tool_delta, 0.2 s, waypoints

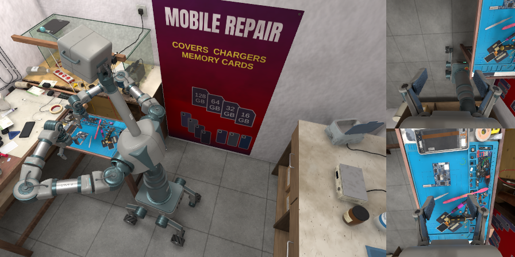R -748 1199 1011, -15 99 5, 31 0 95, 71. L -693 1101 715, 0 100 0, 36 0 93, 96. Base. Camera 2044, 1 78 63, 100 -1 0

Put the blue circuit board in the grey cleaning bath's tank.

R528482540500505498500 L500500500
